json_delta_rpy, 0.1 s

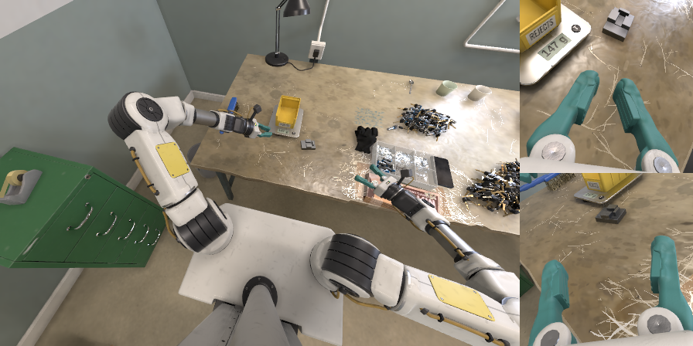R 412 -301 131, 66 73 -19, 74 -67 -1, 72. L 518 110 135, 42 -75 -51, -88 -46 -4, 14. Camera 5 15 715, 46 12 -88, 24 -97 0

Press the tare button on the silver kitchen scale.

{"left": {"position": {"x": 11.1, "y": -11.4, "z": -4.8}, "rotation": {"roll": 2.2, "pitch": 2.1, "yaw": 2.5}, "grip": 0.11}}
